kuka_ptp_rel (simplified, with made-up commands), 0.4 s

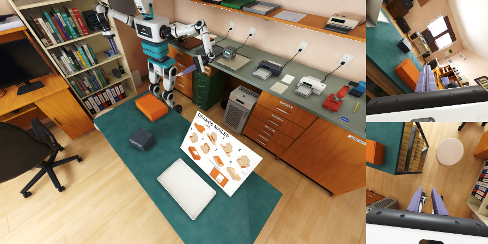R joints 126 25 -108 90 -55 77 60, 471 -53 280, 6 21 -98, -2 -98 -21, 30. L joints 42 116 -82 75 37 64 -49, 385 665 284, 95 -29 -14, 2 -39 92, 0. Torso joints 399. Base. Camera 1180 1290 920, -50 -41 -77, -61 79 -2

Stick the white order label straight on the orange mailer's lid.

R: PTP_REL {A1 0.06, A2 0.23, A3 -0.01, A4 0.20, A5 -0.03, A6 0.03, A7 -0.02}
L: PTP_REL {A1 -0.07, A2 -0.27, A3 0.16, A4 -0.38, A5 -0.27, A6 0.50, A7 0.16}
L: GRIP(0.0)
SET_base({forward -1.0, left 0.0, turn_left 4.24})
